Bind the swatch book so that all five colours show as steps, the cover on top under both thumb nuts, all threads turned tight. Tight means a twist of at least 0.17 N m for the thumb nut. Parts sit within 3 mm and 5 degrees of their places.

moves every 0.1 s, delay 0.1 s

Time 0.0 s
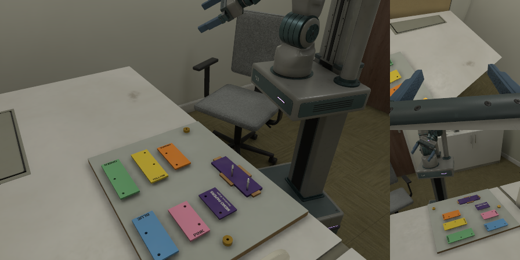C534 R506557491419550529511464593110e605480529

hold
B505500504
B518500515
B534501528
B546502538
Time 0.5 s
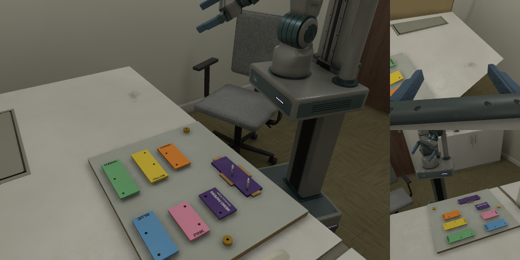C534 R504556488418550527508464593110e602480528

B549502540
B543501534
B529501523
B512500509
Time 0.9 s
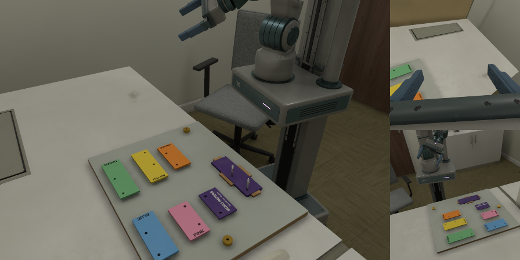C534 R490557470415550518498464593110e584480521

hold
hold
hold
hold
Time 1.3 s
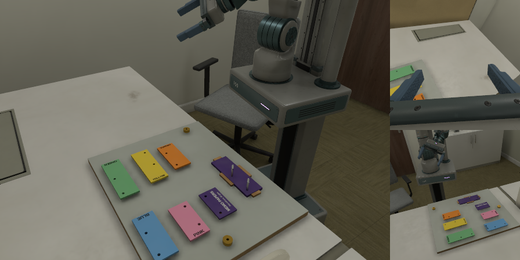C534 R490557469415550517498464593110e581480519

hold
R500500500499500500500
R497505497493503500500
R495510494486506499466
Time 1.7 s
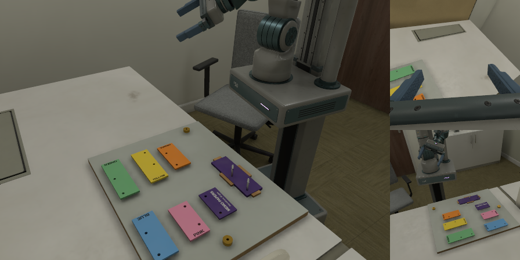C534 R489557469415550517498465594110e582480520

R490518487474511499500
R486525482463516498500
R483530479456521497500
R483532478454523495500
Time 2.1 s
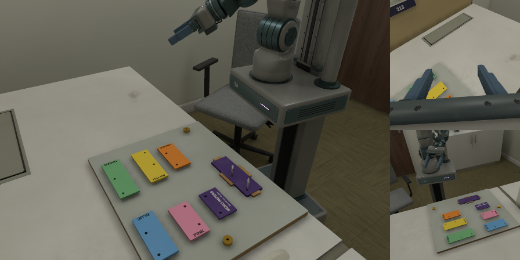C534 R485566463419558510517507598076e576479515

R483532478454524494500
R483532478455525492500
R483532478456527490500
R484532478457529488500
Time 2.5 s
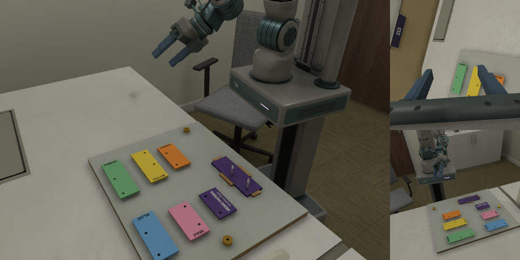C534 R477579453426567497551559562076e564480506

R484532477459530485500
R484532478461531483500
R484532478463532482500
R484532478465533480500
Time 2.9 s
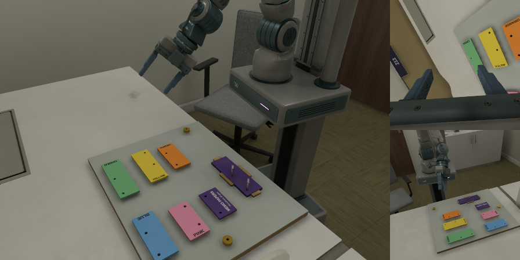C534 R470593444438577485578562494076e551484498

R485532478468534478500
R484532479470535476500
R484532479473536475500
R484531480476537474500
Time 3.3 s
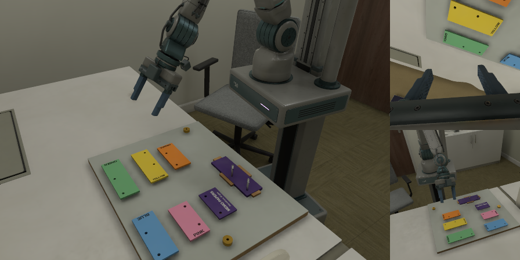C534 R464607434454585476572520433076e535491492

R485531480479538472500e443533516
R486531479481538470500
R486531480484539469500
R487531480488539468500
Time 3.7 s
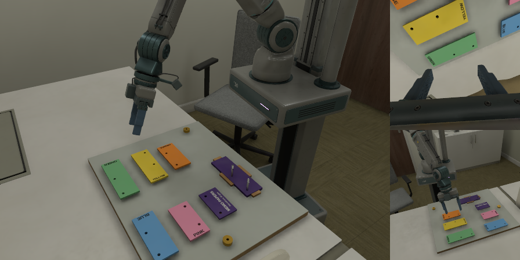C534 R457620426476592469522474406076e512504496

R488531479491539468500
R487530480494539467500
R487530480498538467500e470553488
R488529481500537467500
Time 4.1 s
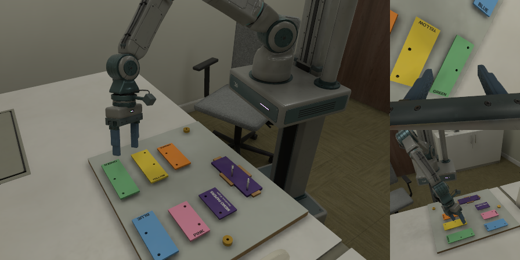C534 R452633417502594465453470417076e495524496

R490527483502531472500
R492523488502524478500
R495517492501514487500
R497511497501506495500
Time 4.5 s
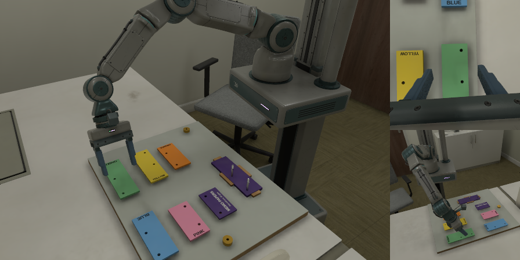C534 R448644410523590462417498444076e487545489

R499504499
hold
hold
R500500501
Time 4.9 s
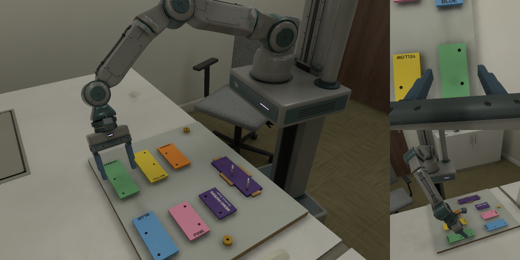C534 R447645410524589462416500446076e486549487

hold
R500500500
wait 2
R502505499
R503510498
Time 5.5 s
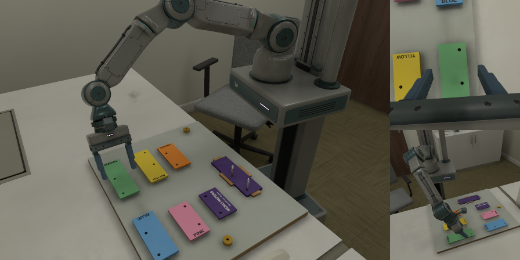C534 R447646410524589462416500446076e486549487

R504514498500500499500
R503514498
R502513499
R502511499
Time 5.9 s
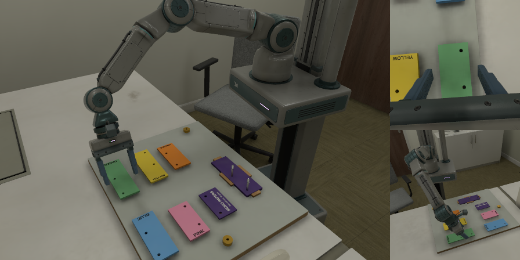C534 R449651409525589462416500446076e486552486

R501507500
R500504500
hold
R500501500
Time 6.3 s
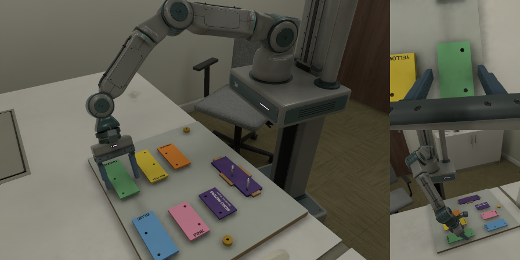C534 R449654409525589462416500446076e485554486

hold
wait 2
R500500500500500500474
hold
hold
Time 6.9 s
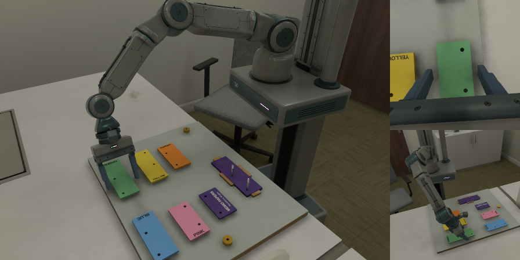C534 R449654409525589462416500446072e485554486

hold
R501497500
R502493500499500500492
R509488499
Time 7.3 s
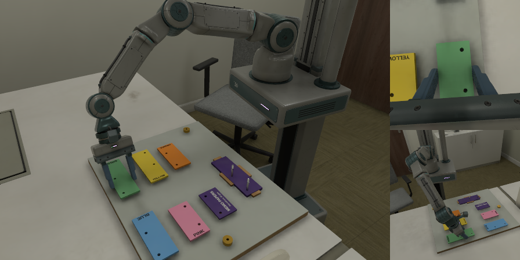C534 R449654409525589462416500446057e485554486

R520485499500500500500
R532484498
R544487497
R550491496e511470504
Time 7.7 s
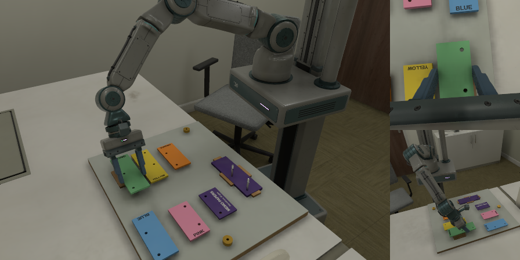C534 R459648408524589462416500446057e487545487

R553492496
R553492497
R554491496
R553492496
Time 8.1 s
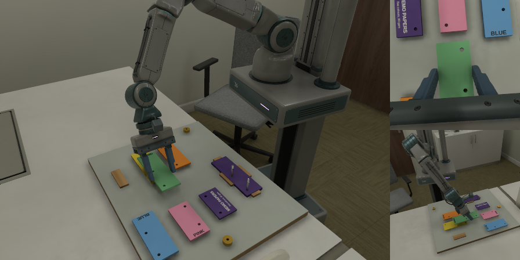C534 R482645407524589462416500446057e493532487

R553492496
R551492496
R549492496
R540494497
